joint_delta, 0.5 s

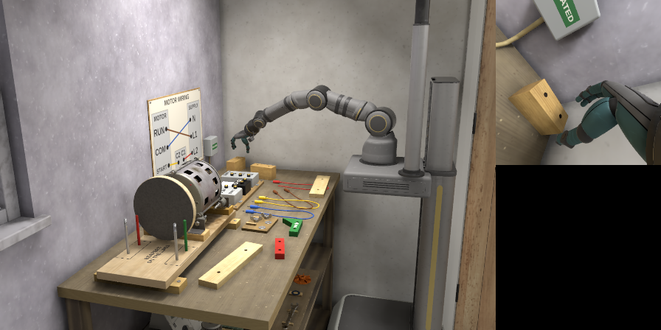R joints 8 65 -13 54 -22 16 15, 708 -211 109, 10 -37 -92, 97 -17 17, 62, tips 13 2 105, 18 76 105, 3 77 105. Torso joints 575. Base. Camera -18 1866 612, 31 -92 -26, -95 -31 -2

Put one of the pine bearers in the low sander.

R546574560400515479469499t500501500i500499500m500499500 B500500500
